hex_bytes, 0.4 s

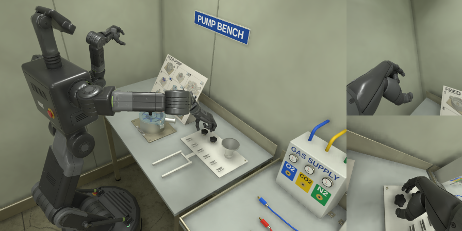R 172 859 1053, 0 100 0, 100 0 -5, 53, tips 15 13 124, 23 80 126, 6 81 125, -10 40 66, -22 40 59. L -288 481 1408, 52 64 56, 14 59 -80, 34, tips 15 -13 124, 15 -81 126, 6 -43 74, -10 -41 66, -21 -39 60. Base. Camera 910, 0 59 81, 100 0 0

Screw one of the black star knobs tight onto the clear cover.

7F67FD84A80280080F8B17FF83F8008007BE8008017B9801800800800800800800800800800800800800A6D800800800800800800800800800800800800800800800800800800
